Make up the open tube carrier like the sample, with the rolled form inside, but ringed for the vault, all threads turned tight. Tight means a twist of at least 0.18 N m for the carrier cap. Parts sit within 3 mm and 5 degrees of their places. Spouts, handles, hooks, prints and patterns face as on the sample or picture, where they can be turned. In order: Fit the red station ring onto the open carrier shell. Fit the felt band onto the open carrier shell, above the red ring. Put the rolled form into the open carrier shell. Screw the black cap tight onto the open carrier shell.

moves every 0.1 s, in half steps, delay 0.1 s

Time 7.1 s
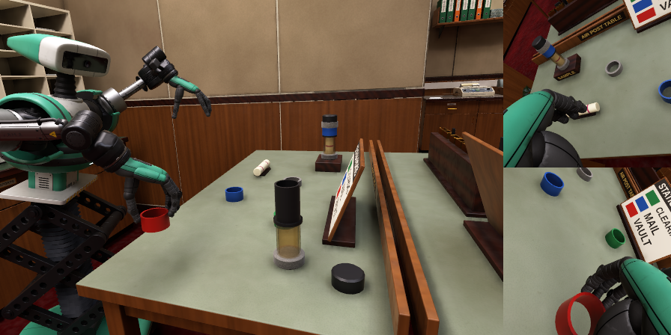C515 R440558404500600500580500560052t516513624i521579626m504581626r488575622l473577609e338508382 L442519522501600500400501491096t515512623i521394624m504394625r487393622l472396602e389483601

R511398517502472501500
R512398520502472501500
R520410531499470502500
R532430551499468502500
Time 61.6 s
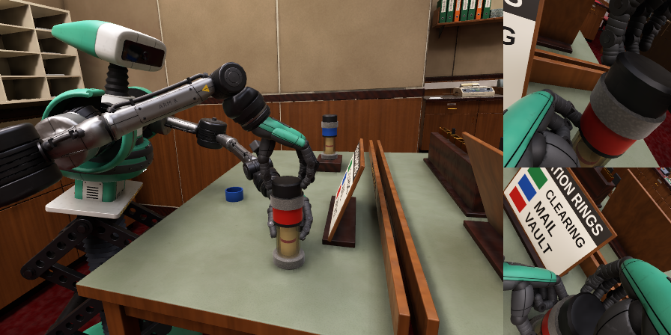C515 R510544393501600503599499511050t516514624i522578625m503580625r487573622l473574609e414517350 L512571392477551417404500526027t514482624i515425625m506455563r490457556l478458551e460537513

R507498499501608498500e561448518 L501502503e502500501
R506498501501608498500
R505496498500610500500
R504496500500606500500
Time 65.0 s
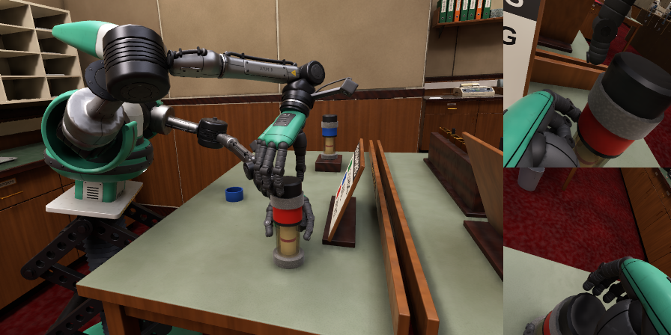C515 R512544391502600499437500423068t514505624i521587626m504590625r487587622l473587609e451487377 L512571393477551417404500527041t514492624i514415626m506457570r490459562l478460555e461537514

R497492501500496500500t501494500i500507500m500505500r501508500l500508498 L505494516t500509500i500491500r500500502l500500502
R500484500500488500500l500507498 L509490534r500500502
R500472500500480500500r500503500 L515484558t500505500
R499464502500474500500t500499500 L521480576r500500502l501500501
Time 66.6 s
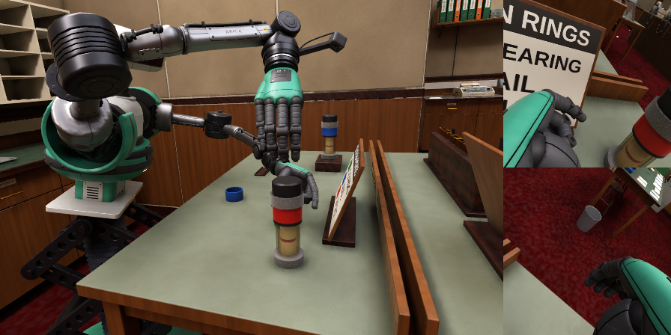C515 R513524379503600500484500401080t515499624i521594626m504594625r488595622l472596607e439484368 L519564417477551417404500527054t515501624i514406626m506457574r490459566l478461560e464533536

hold
hold
hold
hold
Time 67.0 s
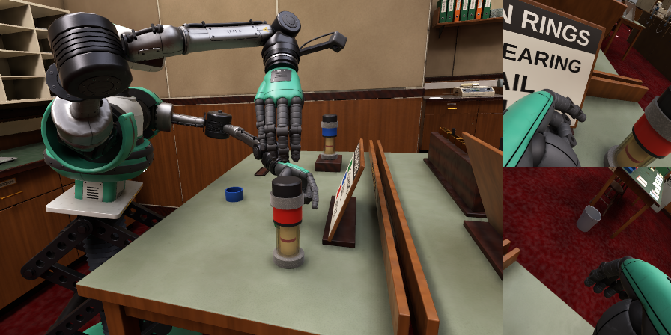C515 R513524379503600500484500401080t515499624i521594626m504594625r488595622l472596607e439484368 L519564417477551417404500527054t515501624i514406626m506457574r490459566l478461560e464533536

hold
hold
hold
hold
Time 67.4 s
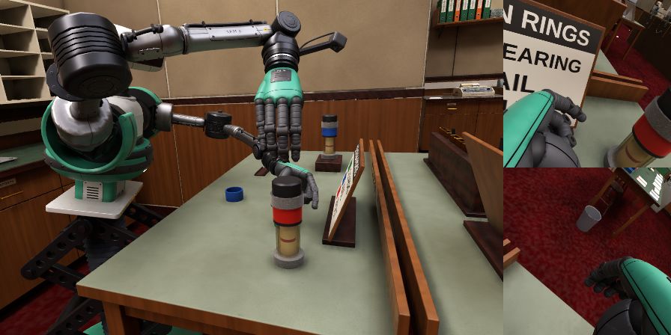C515 R513524379503600500484500401080t515499624i521594626m504594625r488595622l472596607e439484368 L519564417477551417404500527054t515501624i514406626m506457574r490459566l478461560e464533536

done
